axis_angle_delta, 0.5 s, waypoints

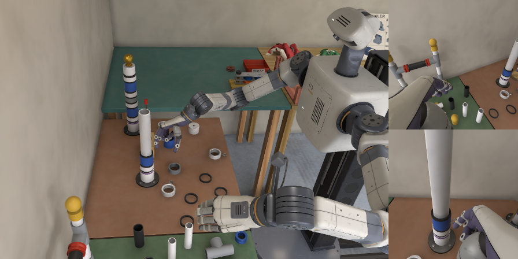R 656 -95 148, 23 48 -85, 91 -42 1, 40, tips 15 9 124, 15 85 125, 6 44 74, -10 40 66, -22 39 59. L 576 415 369, -10 -52 -85, -98 20 -1, 96, tips 15 12 123, 21 -106 124, 4 -106 125, -13 -107 122, -28 -104 102. Camera 783 916 1015, -18 -78 -61, -98 19 5

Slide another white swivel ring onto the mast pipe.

right position: -0.2 8.8 -9.7; rotation: -0.68 0.34 0.65 5.2; gripper: 4.1; thumb: 0.0 0.0 0.0; index: 0.0 0.0 0.0; middle: 0.0 0.0 -0.1; ring: 0.0 0.0 0.0; little: 0.0 0.0 0.0
left position: 0.0 0.0 0.0
